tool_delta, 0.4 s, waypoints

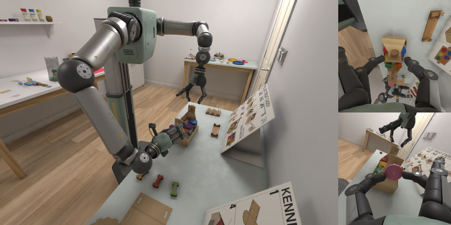R 29 431 569, 51 0 86, 75 -50 -44, 34, tips 0 -28 129, 23 90 140, 0 23 131, -23 92 138. L 153 383 785, -12 97 -21, 86 0 -51, 43, tips 0 31 145, 23 -102 129, 0 -30 146, -23 -101 131. Base. Camera 566, 1 51 86, 100 -2 0

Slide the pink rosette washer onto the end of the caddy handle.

R501500501500500500485t500503499i500502498m500495499r500501499 L497500500500499500501t500500500i500500500m500500500r500498498 B500500500
